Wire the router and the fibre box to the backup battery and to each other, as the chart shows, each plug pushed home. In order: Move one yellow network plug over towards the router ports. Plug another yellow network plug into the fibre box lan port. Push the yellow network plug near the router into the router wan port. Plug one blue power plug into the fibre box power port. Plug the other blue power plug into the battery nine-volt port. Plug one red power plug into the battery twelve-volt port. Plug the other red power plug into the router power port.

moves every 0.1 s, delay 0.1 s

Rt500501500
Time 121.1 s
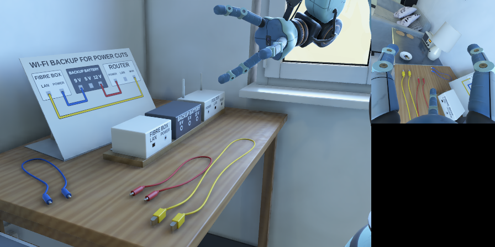C517 R526511420416515448447494585142t500418647i571541647m429541647e566441391

R500501500
R499502499500500498500i499500500m501500500
R497505498499500496500t500503501i496498502m504498502
R496507497498499495500t500511503i486492504m514492504
R495509497498499493500t500503501i497498501m503498501
R494511496498500492500t500514503i482489504m518489504
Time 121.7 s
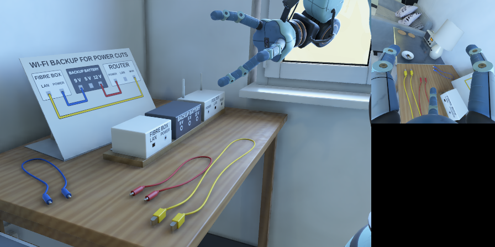C517 R524513419417518448446498584137t500423648i566538649m434538649e566441391

R494512495498500491500t500499498i503501497m497501497
R494512495497499491500
R494512496497499491500t500497497i507504496m493504496
R493512496498499491500t500501499i502501499m498501499
R493512495498500491500t500514501i484491502m516491502
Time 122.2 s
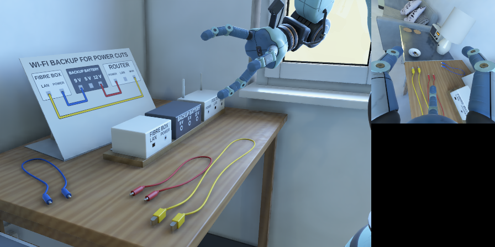C517 R521520417421529445446511583130t500427647i563536647m437536647e564441390

R494512495498500491500t500505500i497499500m503499500
R494512495498499491500t500503500i499500499m501500499
R494512496498499491500t500499500i499499499m502499499
R494512496498500491500t500512501i482490501m518490501
R494512495498500491500t500502499i498499499m502499499
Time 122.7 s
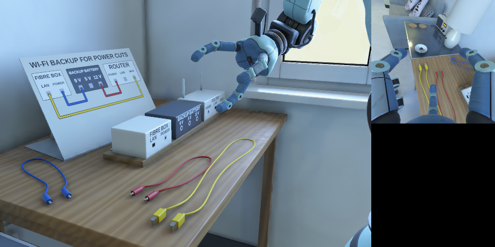C517 R518527414428539443448523582116t500434647i557533648m443533648e561441389

R494512495498499491500t500502499i500500499m500500499
R494512495498499491500t500503499i496498499m504498499
R494512495498500491500t500516500i480488498m520488498
R494512495498500491500t500503500i496498500m504498500
R494513495498500491500t500512499i488493498m512493498
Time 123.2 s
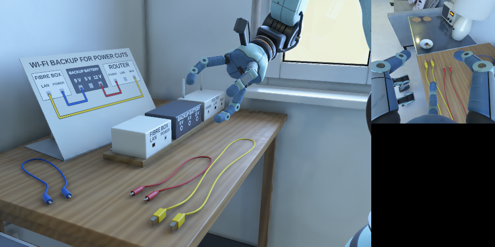C517 R515534412436548440452535580088t500445647i544525647m456525647e559442388

R493512495498499491500t500499500i507504500m493504500
R493512495498499491500t500499500
R494512495498500491500t500501500i503502500m497502500
R494513495498500491500t500501500i501501500m499501500
R494513495498500492500i499499500m501499500
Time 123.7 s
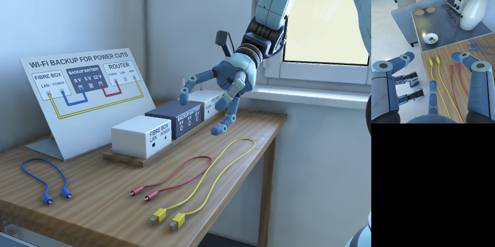C517 R511541409445556437458547578085t500449647i543525647m457525647e556443389

R494512495498500492500t500503500i496498500m504498500
R494512495498499491500t500509498i488493498m512493498
R494512494498499491500t500503499i496498499m504498499
R494512494498500492500t500515497i483490496m517490496
R494512495498500492500t500500501i500500501m500500501
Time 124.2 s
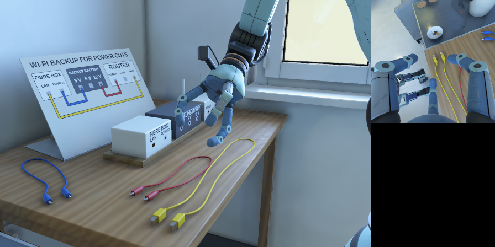C517 R508548406456561434466556575067t500457646i535520646m465520646e552445391

R494513495499500491500t500506500i493496500m507496500
R493513494499500491500t500498502i505503502m495503502
R493512494498500492500i501500501m499500501
R494512495498500492500t500501500i498499500m501499500
R494513494498500492500i499500500m501499500
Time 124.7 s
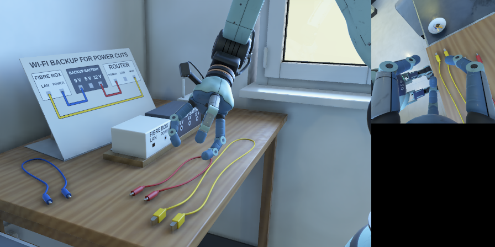C517 R505555402466565432476564573059t500461647i532518646m468518646e547448393

R494513494498500491500t500505499i495497499m505497499
R494513494498500491500t500514497i484491495m516491495
R494513494499499492500t500504500i497498500m503498500
R494513494499499492500t500501500i499499500m501499500
R494513493498500491500t500508498i491495497m509495497
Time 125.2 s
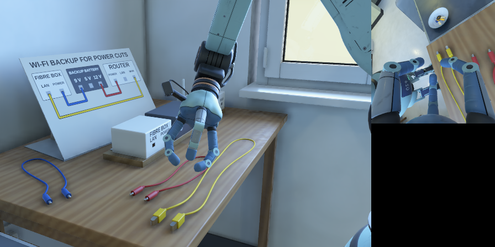C517 R502562399478567429486570571035t500472645i521512644m479512644e541452396

R493513494498500491500t500503501i500500501m500500501
R494513494498500492500i500500502m500500502
R494513494499500492500t500498501i501501502m499501502
R495512494499500492500t500510497i487492495m513493495
R495510494499500493500t500505499i494496498m506497498
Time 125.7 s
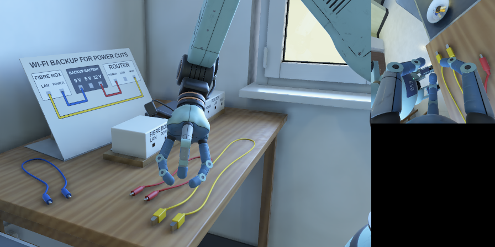C517 R499570395489567427498573568035t500473646i521512646m479512646e534458398

R496508496499500495500t500512496i486492493m514492493
R498505497499500497500t500499501i501501502m499500502
R499503499500500498500t500496502i508505504m492504504
Rt500494503
Rt500497502
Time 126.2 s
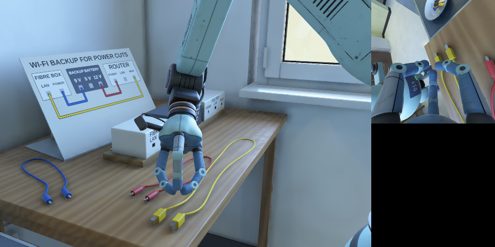C517 R497573393495567426504574567018t500480645i513508644m487507644e530461399

hold
hold
R500502498
R500506496
R501512493500501500500
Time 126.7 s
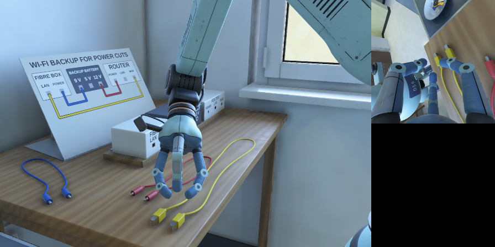C517 R497574393495567426504574567030t500477647i520512646m480511646e530461399

R502517490
R501518489500501500500
R500516491
R500513493
R500511495t500501500i501506502m501500500
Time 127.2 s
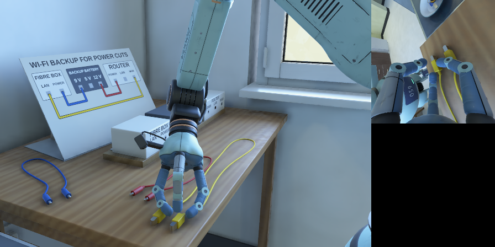C517 R497582388494567426505574567027t500477647i518504644m480511646e527465400

R501509496t500511500i492504503m510495500
R501508496t500506498i495507501m507496498
Rt500514494i484503495m517490491
Rt500519489i477499487m524486483
Rt500519490i479500489m523487484
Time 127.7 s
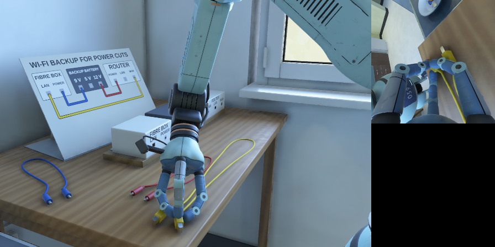C517 R498584388493567426504574567009t500488644i510494640m489506644e527465400

R499503499t500509496i486504496m514492492
Rt500513492i479501490m520488486
Rm513493491
hold
R499504499t500513492
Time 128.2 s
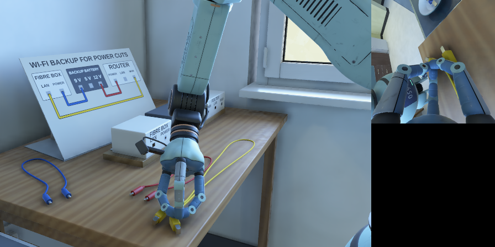C517 R498584387494567426505574567000t500491643i509493640m498502639e526466401

hold
Rm511493492
R499500500500500500500
Ri481502491
Ri482501490
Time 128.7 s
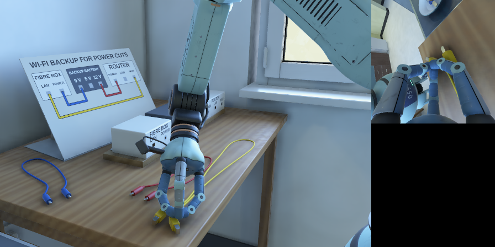C517 R498584387493567426504574567000t500491643i509494640m499502640e527465401

Rt500512492i482501490
Ri483502490m510493491
Rt500510493i485503492m508494493
Rt500503497i492507498m500499499
Rt500497501i500512503m493502504
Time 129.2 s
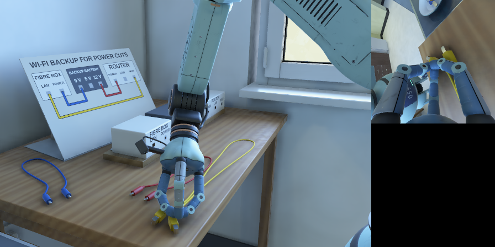C517 R498584387494567426504574567000t500491643i509495639m500503639e526465401

Rt500494503i504514506m489505506
Ri504514505m491504505
Rt500496501
R500500500500500500500
Rt500500499i503512505m500499500
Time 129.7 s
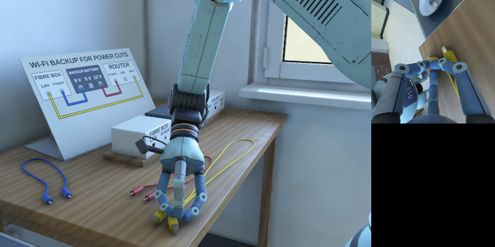C517 R498583387494567426504574567010t500485645i510496640m490507645e527465400

Rt500501500i502511505m500499500
Ri501509504
Rt500496502i508512506m495503502
R500503501i510514507
R500503501500500499500t500495502i512516508m494503502
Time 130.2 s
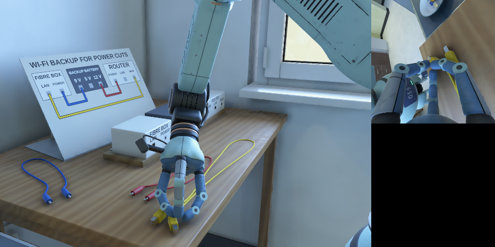C517 R498583387493567426504574567012t500483646i510497641m488507646e527465400

R500501503t500498500i513519508
R500498505t500498500i515522509m497502500
R499494509i516524508m498501500
R499492513t500498500i516524507m497501500
R500490514500500499500i514521505m498501500
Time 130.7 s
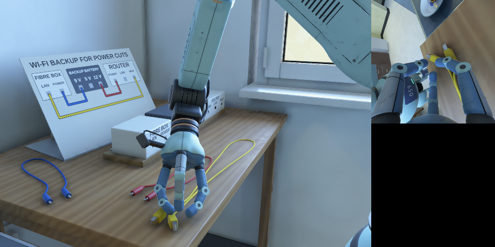C517 R498581390494567426504574567026t500479647i520509647m482510647e528464401

R500490512t500498500i508514502m498501500
R500492509500500499500i497497499
R500494505i492490497
R500497503i492489497
Ri495493498
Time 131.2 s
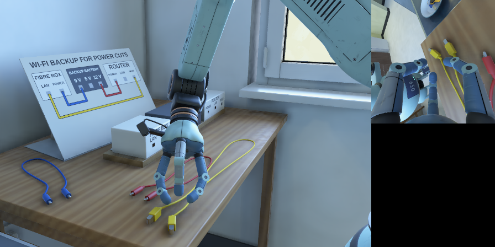C517 R498577395494567426505574567034t500477647i524516648m480511647e530463401

hold
hold
R499498499500498500500
R497497499500495500500
R494496498500491500500
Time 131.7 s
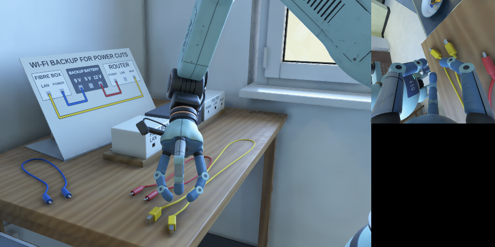C517 R498576395496567426503574567031t500477647i521512647m480511647e530463401

R492495498500487500500
R490496497500483500500
R489499496500482500500
R490503496500483500500
R491505497500485500500
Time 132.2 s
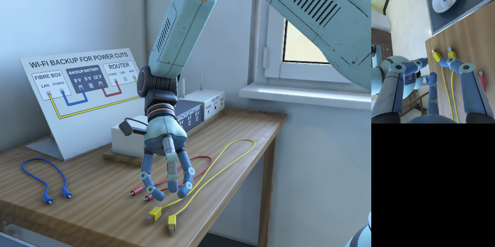C517 R494575393517567428485574565031t500477647i520512647m480511647e524466398

R494505498499490499500
R496504499500493499500
hold
hold
hold
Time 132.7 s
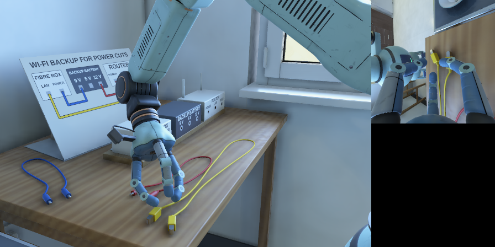C517 R492576393528567431476574563031t500477647i520512647m480511647e519471397

R501503496
R502506492
R504509488
R505512486500499501500
R504513488
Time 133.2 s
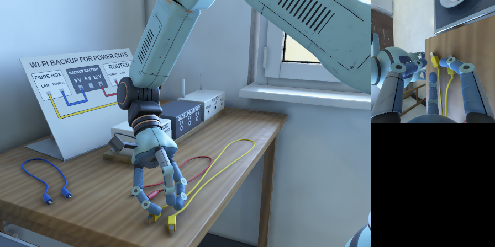C517 R493580389528567431476574562030t500477647i520512647m480511647e518471396

R504513491500500500500
R503511494
R502509497t500506500i494504501m506497500
R501507498t500504500i496508501m503499499
Rt500509497i488504497m511494495
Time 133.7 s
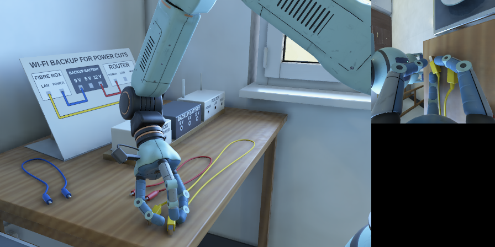C517 R494584385527567431474574562024t500480647i519499644m482509647e517472396

Rt500516492i479500491m520489488
R501504500t500520489i474497486m525486484
Rt500514493i478499489m521489487
Rt500511494i477499488
hold
